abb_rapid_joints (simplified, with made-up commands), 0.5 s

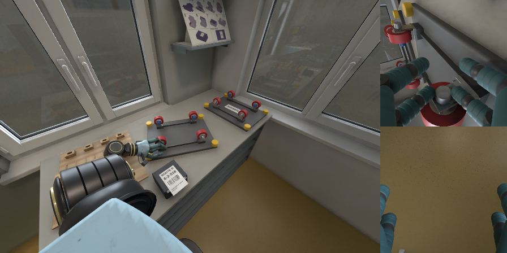R joints 53 92 -121 132 32 -45 56, 173 -338 573, 1 0 -100, 99 16 1, 112, tips 19 -66 131, 19 66 131, -19 66 131, -19 -66 131. L joints -19 -2 67 118 75 -85 -75, 317 468 742, 85 -21 -49, -43 26 -86, 31, tips 19 24 131, 19 -23 131, -19 -18 131, -19 17 130. Torso joints 557. Base. Head 44 41. Camera 111 58 1266, 54 53 -65, 70 -72 0
T_ROB_R: MoveAbsJ [53.0,92.1,-120.7,131.6,32.0,-44.9,55.8], v10, fine, tool0;
T_ROB_R: g_MoveTo 111.7;
T_ROB_R: Set_thumb [18.6,-65.9,131.1];
T_ROB_R: Set_index [18.6,65.7,131.2];
T_ROB_R: Set_middle [-18.6,65.7,131.2];
T_ROB_R: Set_ring [-18.6,-65.8,131.2];
T_ROB_L: MoveAbsJ [-19.5,-2.2,66.8,118.4,75.2,-85.2,-75.1], v10, fine, tool0;
T_ROB_L: g_MoveTo 31.4;
T_ROB_L: Set_thumb [18.5,24.3,131.2];
T_ROB_L: Set_index [18.6,-23.3,131.4];
T_ROB_L: Set_middle [-18.6,-17.7,130.5];
T_ROB_L: Set_ring [-18.6,16.9,130.4];
Set_torso [557.2];
Set_base [0.0,0.0,0.0];
Set_head [44.1,40.8];

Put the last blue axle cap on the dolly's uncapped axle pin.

T_ROB_R: MoveAbsJ [53.0,92.1,-120.7,131.7,32.0,-45.0,55.8], v10, fine, tool0;
T_ROB_R: Set_thumb [18.6,-65.8,131.2];
T_ROB_R: Set_ring [-18.6,-65.7,131.2];
T_ROB_L: MoveAbsJ [-21.2,2.7,72.1,124.9,76.8,-91.7,-64.9], v100, fine, tool0;
T_ROB_L: g_MoveTo 69.8;
T_ROB_L: Set_thumb [18.5,42.6,131.2];
T_ROB_L: Set_index [18.6,-43.3,131.4];
T_ROB_L: Set_middle [-18.6,-42.9,131.7];
T_ROB_L: Set_ring [-18.6,42.9,130.4];
Set_base [0.2,0.0,0.0];
Set_head [43.9,40.9];
